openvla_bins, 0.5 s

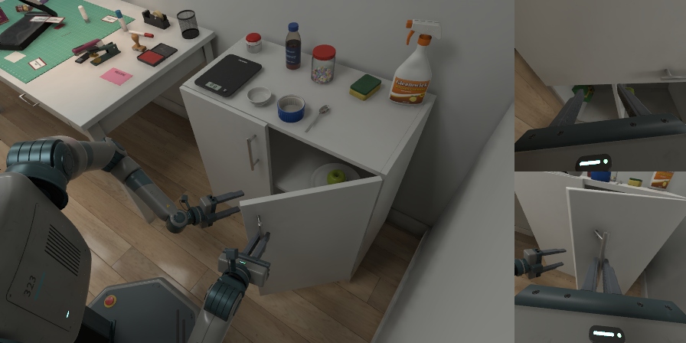R 17 190 997, 37 -41 83, 92 24 -29, 12. L -75 120 1346, 81 -22 54, 21 -75 -63, 80. Camera 1564, -8 -62 -78

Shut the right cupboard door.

126 59 183 127 119 117 0 128 128 128 128 128 128 160
